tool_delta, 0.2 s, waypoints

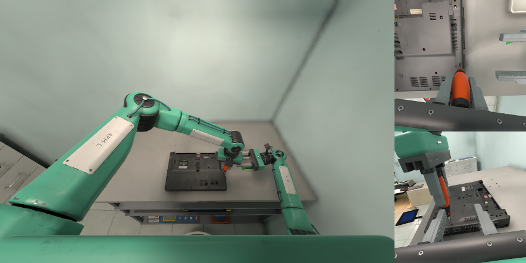R 225 638 390, -99 12 -1, -1 0 100, 50. L 153 633 350, 0 100 0, 98 0 -21, 26. Base. Head 0 46. Camera 756, 0 72 69, 100 0 0

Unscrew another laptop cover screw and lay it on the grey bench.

R500500500500500500500 L501500499500500560474 B500500500
